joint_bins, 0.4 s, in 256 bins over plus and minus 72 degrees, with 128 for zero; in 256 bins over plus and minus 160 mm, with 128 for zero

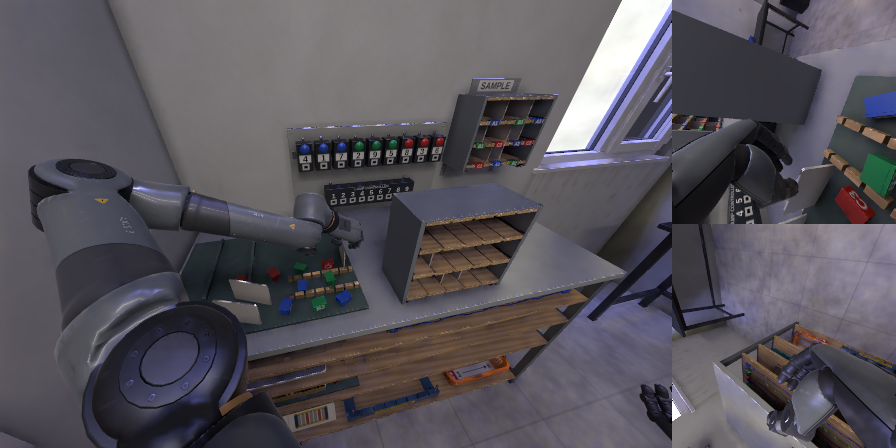R joints 28 73 -55 104 2 -18 -124, 676 -268 76, 86 49 12, 24 -20 -95, 40, tips 17 19 123, 26 75 125, 6 75 125, -15 75 121. L joints 87 115 -111 129 50 -24 2, 535 424 118, 36 45 -82, -72 69 6, 20, tips 17 -29 124, 25 -65 125, 6 -65 125, -13 -40 67. Torso joints 624. Base. Head 44 33. Camera 114 62 549, 61 58 -54, 69 -72 0

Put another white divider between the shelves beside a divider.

128 128 128 128 128 128 128 104 128 128 128 128 128 128 128 128 128 128 128 128 127 128 127 128 126 129 130 53 128 128 128 128 128 128 128 128 128 128 128 128 128 128 128 128 128 128
